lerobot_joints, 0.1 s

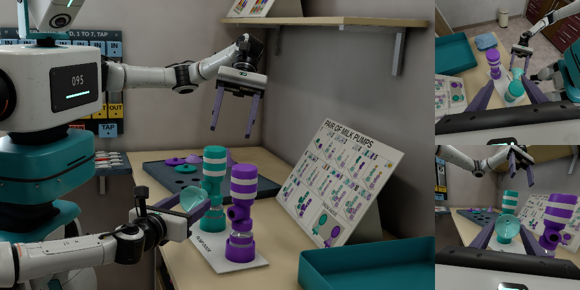R joints 25 41 -55 103 -38 30 -100, 416 37 123, 19 98 0, 98 -19 0, 69. L joints 81 53 -60 92 118 -88 -34, 478 162 281, -3 -65 -76, -97 -16 17, 78. Torso joints 379. Base. Camera 714 -959 529, -23 94 -25, 97 24 3
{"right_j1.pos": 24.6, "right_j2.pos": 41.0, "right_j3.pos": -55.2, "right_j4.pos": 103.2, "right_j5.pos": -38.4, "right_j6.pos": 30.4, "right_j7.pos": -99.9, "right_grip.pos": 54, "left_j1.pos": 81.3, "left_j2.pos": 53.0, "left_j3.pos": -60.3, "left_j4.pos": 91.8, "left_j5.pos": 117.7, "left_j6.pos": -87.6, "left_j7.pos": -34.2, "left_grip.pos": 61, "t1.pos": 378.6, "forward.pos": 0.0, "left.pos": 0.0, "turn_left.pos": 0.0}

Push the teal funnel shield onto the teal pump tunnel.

{"right_j1.pos": 24.6, "right_j2.pos": 41.0, "right_j3.pos": -55.2, "right_j4.pos": 103.2, "right_j5.pos": -38.4, "right_j6.pos": 30.4, "right_j7.pos": -99.8, "right_grip.pos": 47, "left_j1.pos": 85.7, "left_j2.pos": 51.3, "left_j3.pos": -63.1, "left_j4.pos": 95.6, "left_j5.pos": 112.2, "left_j6.pos": -90.5, "left_j7.pos": -24.4, "left_grip.pos": 61, "t1.pos": 378.7, "forward.pos": 0.0, "left.pos": 0.0, "turn_left.pos": 0.0}
